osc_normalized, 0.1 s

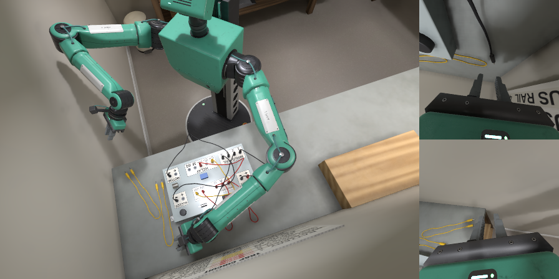R 615 -153 211, 65 -27 -71, -39 -92 0, 22. L 825 354 70, 58 -38 -72, 56 83 1, 29. Base. Camera 650 506 1033, -28 -28 -92, -54 84 -10

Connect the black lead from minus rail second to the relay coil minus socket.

[0.000, 0.000, 0.000, 0.000, 0.000, 0.000, 0.60, 0.000, 0.002, -0.036, 0.000, -0.006, 0.000, 0.47, 0.000, 0.000, 0.000]
